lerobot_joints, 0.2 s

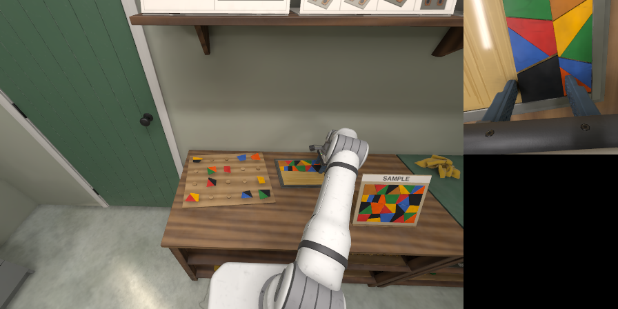R joints 28 71 52 2 54 -117, 710 -333 799, 5 0 -100, 100 -2 5, 59. Torso joints 533. Base. Camera 6 153 1568, 72 2 -70, 3 -100 0
{"j1.pos": 27.5, "j2.pos": 71.3, "j3.pos": 52.3, "j4.pos": 1.6, "j5.pos": 54.0, "j6.pos": -117.4, "grip.pos": 54, "t1.pos": 532.8, "forward.pos": 0.0, "left.pos": 0.0, "turn_left.pos": 0.0}

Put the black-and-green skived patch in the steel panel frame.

{"j1.pos": 27.2, "j2.pos": 66.5, "j3.pos": 59.7, "j4.pos": 2.2, "j5.pos": 51.4, "j6.pos": -113.9, "grip.pos": 63, "t1.pos": 532.9, "forward.pos": 0.1, "left.pos": 0.0, "turn_left.pos": 0.0}
